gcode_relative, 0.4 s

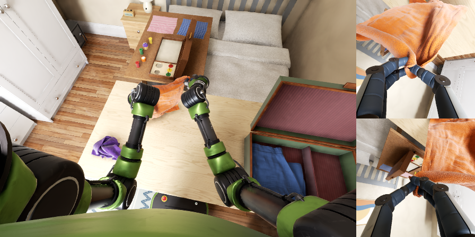R 676 29 355, 67 36 -65, -60 78 -20, 0, tips 0 -7 144, 12 -2 146, -12 5 147. L 575 243 350, 73 5 -68, -41 83 -38, 0, tips 0 -4 141, 12 -20 145, -12 -20 145. Base. Head 8 62. Camera 98 10 1032, 46 7 -88, 14 -99 0

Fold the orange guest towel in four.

T1 G91 G1 X-34.3 Y-16.0 Z-30.6 A0.5 B5.4 C-0.6 S0.0
T2 G91 G1 X-34.1 Y-17.4 Z-29.8 A-1.4 B3.7 C-2.0 S0.0
